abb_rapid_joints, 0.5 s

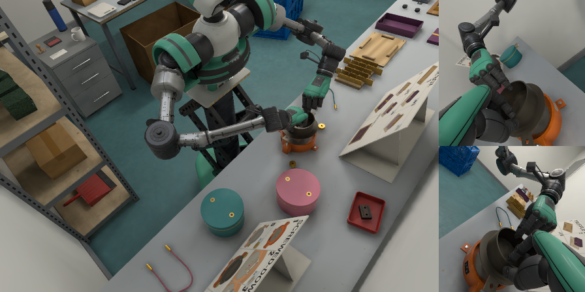R joints 78 53 -79 112 110 -51 -50, 421 -37 966, 7 21 -98, -8 98 20, 0, tips 17 40 124, 20 51 126, 7 45 63, -10 43 56, -22 42 51. L joints 40 48 -36 118 88 -68 -39, 415 67 968, 10 -20 -97, -7 97 -21, 0, tips 16 -43 123, 16 -55 124, 7 -45 63, -10 -42 56, -22 -42 51. Torso joints 272. Base. Camera 798 -659 1778, -51 38 -77, 71 69 -13
T_ROB_R: MoveAbsJ [77.8,53.4,-78.9,111.5,110.4,-51.2,-50.0], vmax, fine, tool0;
T_ROB_R: g_MoveTo 0.0;
T_ROB_R: Set_thumb [17.1,39.9,123.8];
T_ROB_R: Set_index [20.0,51.0,125.5];
T_ROB_R: Set_middle [6.6,44.8,63.0];
T_ROB_R: Set_ring [-10.1,43.2,55.9];
T_ROB_R: Set_little [-22.0,42.1,51.0];
T_ROB_L: MoveAbsJ [40.1,47.7,-35.8,118.3,88.2,-68.3,-39.2], vmax, fine, tool0;
T_ROB_L: g_MoveTo 0.0;
T_ROB_L: Set_thumb [15.6,-43.1,123.1];
T_ROB_L: Set_index [16.3,-55.2,123.9];
T_ROB_L: Set_middle [6.8,-44.9,62.8];
T_ROB_L: Set_ring [-9.8,-42.3,56.4];
T_ROB_L: Set_little [-22.0,-41.8,51.2];
Set_torso [272.1];
Set_base [0.0,0.0,0.0];

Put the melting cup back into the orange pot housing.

T_ROB_R: MoveAbsJ [77.7,52.4,-78.6,110.0,111.5,-52.4,-52.0], vmax, fine, tool0;
T_ROB_R: Set_thumb [21.3,54.9,117.8];
T_ROB_R: Set_index [19.5,34.9,118.4];
T_ROB_R: Set_middle [6.6,44.8,62.9];
T_ROB_R: Set_ring [-9.8,43.6,55.4];
T_ROB_R: Set_little [-21.5,41.9,51.4];
T_ROB_L: MoveAbsJ [40.4,48.8,-36.8,119.0,87.7,-66.7,-37.7], vmax, fine, tool0;
T_ROB_L: g_MoveTo 0.4;
T_ROB_L: Set_thumb [16.5,-56.2,117.8];
T_ROB_L: Set_index [18.1,-44.1,119.4];
T_ROB_L: Set_middle [6.7,-44.9,62.7];
T_ROB_L: Set_ring [-9.9,-41.6,56.6];
T_ROB_L: Set_little [-21.4,-41.0,51.9];
Set_torso [273.0];
Set_base [0.0,0.1,0.0];
